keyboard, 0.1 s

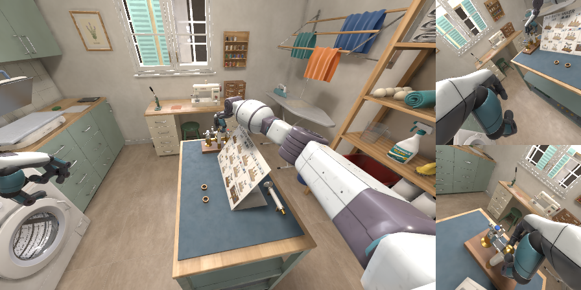R 14 517 877, 0 100 0, -49 0 87, 9, tips 24 37 133, 26 77 135, 9 56 79. L -496 364 273, 0 100 -1, -12 -1 -99, 17, tips 24 -32 133, 25 -85 135, 8 -54 93. Base. Camera 707, 0 59 81, 100 0 0

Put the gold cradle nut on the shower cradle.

R> d1 e6 x9
